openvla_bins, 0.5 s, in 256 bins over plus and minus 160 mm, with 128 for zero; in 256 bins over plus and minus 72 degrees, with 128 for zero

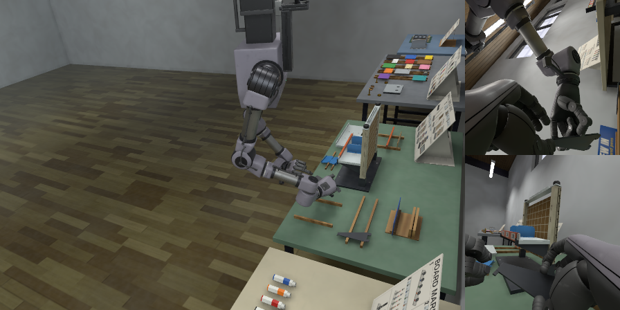R 453 146 1735, 32 22 92, 77 -62 -12, 19, tips 15 22 109, 23 69 110, 5 44 68, -12 41 60, -27 38 55. L 380 103 1771, 86 29 -41, 33 29 90, 20, tips 15 -29 124, 22 -64 126, 5 -64 126, -11 -40 66, -27 -38 60. Base. Camera 1095, -10 -87 -49

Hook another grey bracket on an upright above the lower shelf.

128 128 128 128 128 128 10 128 128 128 128 128 128 128 128 128 128 128 128 128 128 128 138 131 124 128 128 128 52 128 128 128 128 128 128 128 128 128 128 128 128 128 128 128 128 128 128
